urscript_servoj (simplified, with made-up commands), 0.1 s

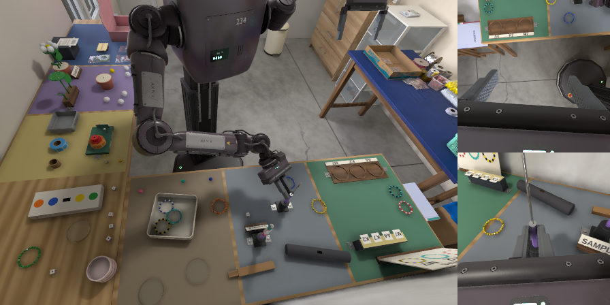R joints 59 23 -105 95 23 -63 -103, 570 33 108, 87 15 -47, 17 -99 0, 11. L joints 62 137 -27 128 -77 48 -100, 285 422 456, 41 -14 -90, -48 -88 -8, 110. Torso joints 778. Base. Camera 705 -348 794, -46 33 -82, 48 87 8
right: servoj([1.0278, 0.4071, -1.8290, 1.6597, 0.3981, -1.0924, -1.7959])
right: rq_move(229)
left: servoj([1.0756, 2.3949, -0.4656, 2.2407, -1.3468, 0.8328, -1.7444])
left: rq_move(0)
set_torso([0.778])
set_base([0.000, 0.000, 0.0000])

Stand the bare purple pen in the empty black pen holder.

right: servoj([1.0252, 0.4002, -1.8381, 1.6454, 0.4047, -1.0858, -1.7929])
right: rq_move(255)
set_base([0.000, 0.000, 0.0001])
